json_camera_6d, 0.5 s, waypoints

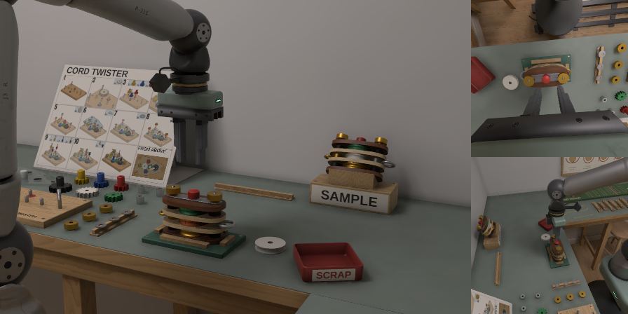R -82 -2 1094, -1 97 25, -90 -11 42, 30. Camera 435, 1 -97 -25
{"arm": {"position": [-0.082, -0.002, 1.094], "rotation": [-0.437, 0.222, -0.872, -0.899, -0.113, 0.422], "gripper": 0.030}}

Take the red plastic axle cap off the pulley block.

{"arm": {"position": [-0.077, 0.065, 1.101], "rotation": [-0.437, 0.221, -0.872, -0.900, -0.114, 0.422], "gripper": 0.030}}
